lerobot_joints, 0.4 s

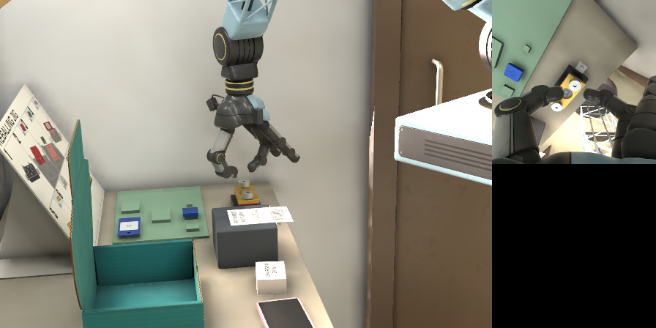R joints -59 43 -40 119 48 36 77, 560 255 74, 0 -1 -100, -3 -100 1, 32, tips 0 -29 158, 30 125 157, 0 26 160, -30 124 157. Torso joints 587. Camera -705 1350 642, 72 -62 -31, -66 -75 -3
{"j1.pos": -59.2, "j2.pos": 43.2, "j3.pos": -39.8, "j4.pos": 118.8, "j5.pos": 48.0, "j6.pos": 35.7, "j7.pos": 77.5, "grip.pos": 21, "thumb_x.pos": 0.0, "thumb_y.pos": -29.3, "thumb_z.pos": 158.2, "index_x.pos": 30.3, "index_y.pos": 124.9, "index_z.pos": 156.8, "middle_x.pos": 0.0, "middle_y.pos": 26.1, "middle_z.pos": 159.9, "ring_x.pos": -30.3, "ring_y.pos": 124.4, "ring_z.pos": 157.3, "t1.pos": 586.7}

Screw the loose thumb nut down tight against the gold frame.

{"j1.pos": -51.2, "j2.pos": 42.7, "j3.pos": -29.9, "j4.pos": 119.0, "j5.pos": 43.0, "j6.pos": 29.5, "j7.pos": 47.4, "grip.pos": 21, "thumb_x.pos": 0.0, "thumb_y.pos": -29.6, "thumb_z.pos": 158.3, "index_x.pos": 30.3, "index_y.pos": 124.3, "index_z.pos": 157.2, "middle_x.pos": 0.0, "middle_y.pos": 25.9, "middle_z.pos": 159.9, "ring_x.pos": -30.3, "ring_y.pos": 123.6, "ring_z.pos": 158.0, "t1.pos": 585.8}
